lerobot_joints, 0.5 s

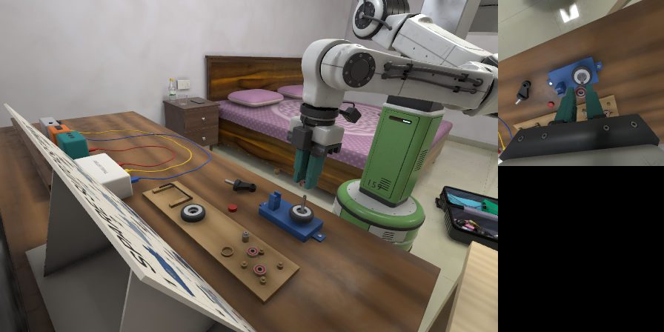R joints -79 70 90 106 -71 -95 -27, 717 162 123, 0 0 -100, -2 100 0, 21. Torso joints 417. Camera 1093 462 370, -54 -72 -44, -82 57 7
{"j1.pos": -78.8, "j2.pos": 70.0, "j3.pos": 90.4, "j4.pos": 106.1, "j5.pos": -70.6, "j6.pos": -94.8, "j7.pos": -27.5, "grip.pos": 22, "t1.pos": 416.6}

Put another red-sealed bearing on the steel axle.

{"j1.pos": -79.5, "j2.pos": 69.8, "j3.pos": 90.8, "j4.pos": 106.1, "j5.pos": -70.3, "j6.pos": -94.7, "j7.pos": -26.9, "grip.pos": 0, "t1.pos": 416.5}
